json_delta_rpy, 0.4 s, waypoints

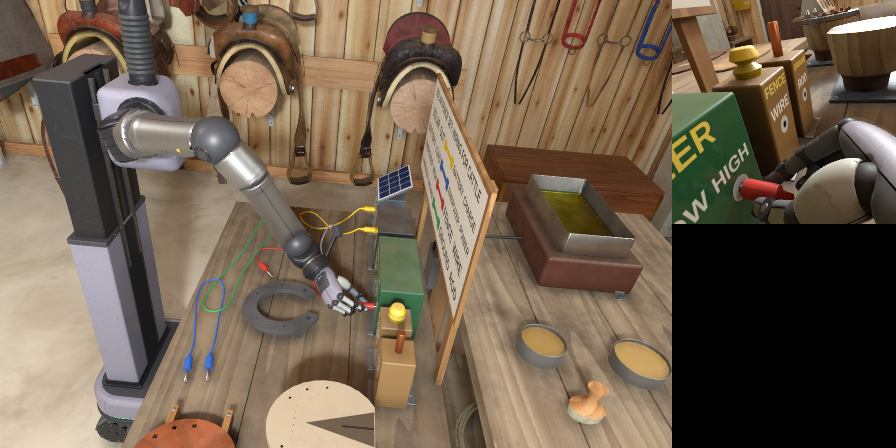R 623 -354 62, 86 0 -50, 0 -100 0, 4, tips 12 26 105, 14 48 106, 6 37 61, -8 34 54. Base. Camera 563 -1122 759, -1 84 -54, 100 6 7

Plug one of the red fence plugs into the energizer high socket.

{"arm": {"position": {"x": 0.5, "y": 0.0, "z": 0.1}, "grip": 0.00, "thumb": {"thumb_x": 2.1, "thumb_y": 16.1, "thumb_z": -4.8}, "index": {"index_x": 2.4, "index_y": -14.8, "index_z": -5.5}, "middle": {"middle_x": 0.0, "middle_y": 0.1, "middle_z": -6.1}, "ring": {"ring_x": 0.0, "ring_y": 0.0, "ring_z": -4.5}}}
